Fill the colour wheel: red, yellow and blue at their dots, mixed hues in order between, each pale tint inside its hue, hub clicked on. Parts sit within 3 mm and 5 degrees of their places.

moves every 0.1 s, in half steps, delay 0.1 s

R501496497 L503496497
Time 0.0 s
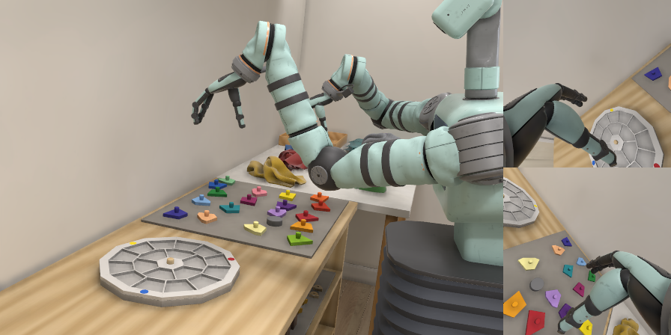C514 R542555595500600500402500522081t513490603i520589604m505590605e606544642 L484541527500600500598500478081t513510603i518411604m503411605e544557502

hold
Ri501500500
Rm501500500 L501498497
Ri502500500m502500500
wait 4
R504514501500504500500i500499500
R513600512500528500500t500506501i500491501m500494500e532568495
R524690526502550499500t500511501i500486501m500488500e560630479
R530730530503556501500t500512501i500487500m500488500e582660456
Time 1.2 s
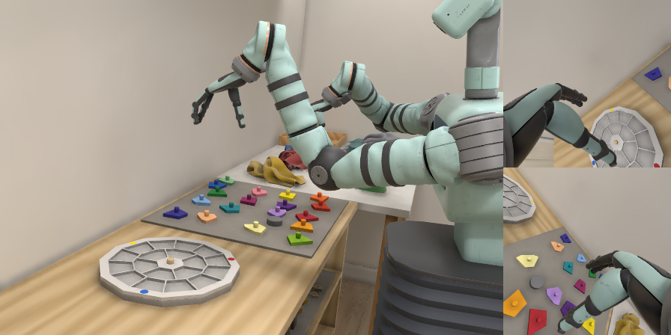C514 R542565597500600499405501530081t513491604i520586605m505588605e609550642 L484541526500600500598500478081t513510603i518411604m503411605e544557502

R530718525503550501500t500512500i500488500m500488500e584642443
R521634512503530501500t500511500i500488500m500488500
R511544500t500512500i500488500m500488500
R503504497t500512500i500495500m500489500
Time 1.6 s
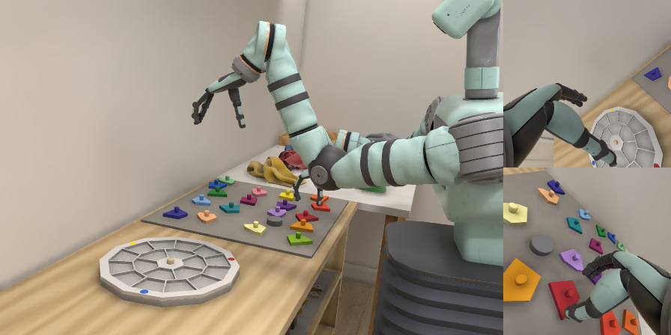C514 R547605602501600499419501559055t513504605i520570605m505574605e625577633 L484541527500600500598500478081t513510603i518411604m503411605e544557502

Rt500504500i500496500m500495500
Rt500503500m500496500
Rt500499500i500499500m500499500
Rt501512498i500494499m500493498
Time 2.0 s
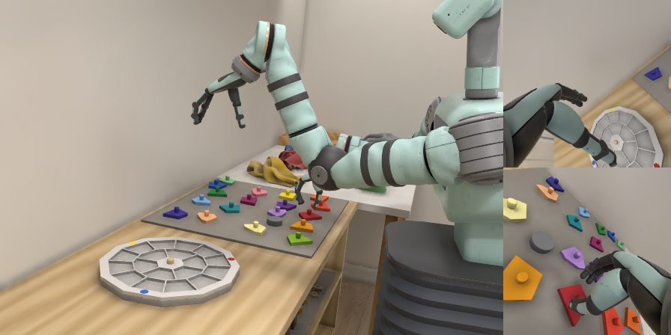C514 R548608602500600500421500561034t513515605i520561605m505563605e625577633 L484541527500600500598500478081t513510603i518411604m503411605e544557502

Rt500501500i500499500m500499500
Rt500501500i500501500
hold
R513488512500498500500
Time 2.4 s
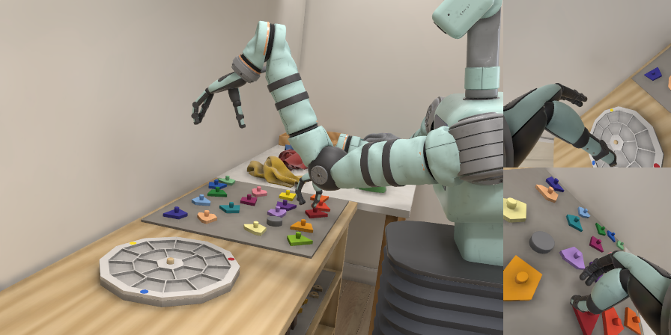C514 R548608602500600500421500561028t513519604i520559605m505560605e625577633 L484541527500600500598500478081t513510603i518411604m503411605e544557502

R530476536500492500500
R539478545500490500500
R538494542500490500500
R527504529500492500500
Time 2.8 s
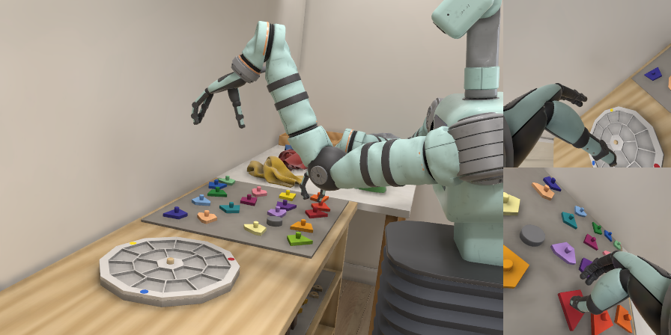C514 R553605609500600500418500557030t513519604i520561605m505561605e634569637 L484541527500600500598500478081t513510603i518411604m503411605e544557502

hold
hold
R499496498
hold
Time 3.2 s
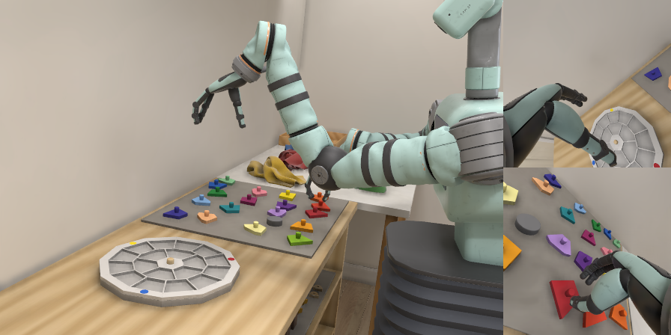C514 R556606613500600500416500554030t513519604i520561605m505561605e640565638 L484541527500600500598500478081t513510603i518411604m503411605e544557502

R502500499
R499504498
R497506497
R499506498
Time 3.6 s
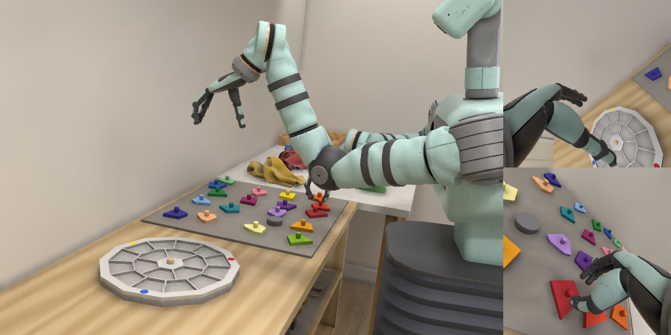C514 R556606613500600500416500554030t513519604i520561605m505561605e641565638 L484541527500600500598500478081t513510603i518411604m503411605e544557502

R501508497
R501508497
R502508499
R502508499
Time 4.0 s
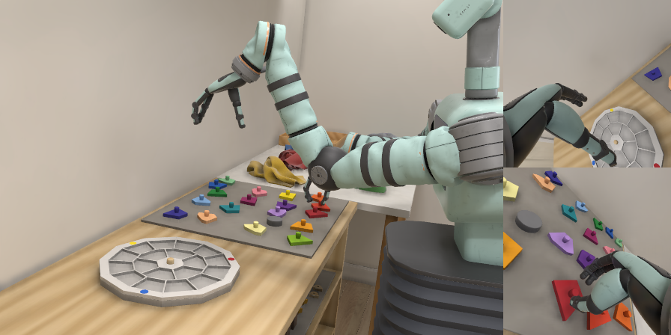C514 R555609613500600500416500554030t513519604i520561605m505561605e641567637 L484541527500600500598500478081t513510603i518411604m503411605e544557502

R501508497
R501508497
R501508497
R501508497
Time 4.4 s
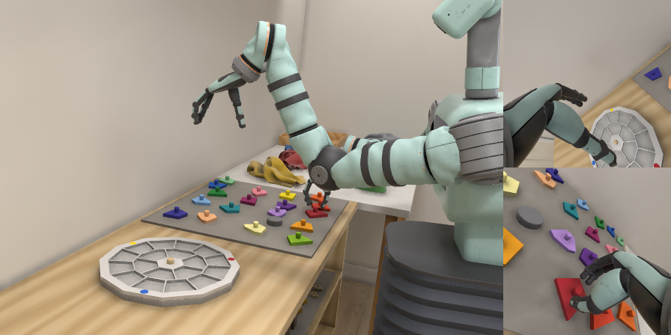C514 R555611613500600500416500554030t513519604i520561605m505561605e641568636 L484541527500600500598500478081t513510603i518411604m503411605e544557502

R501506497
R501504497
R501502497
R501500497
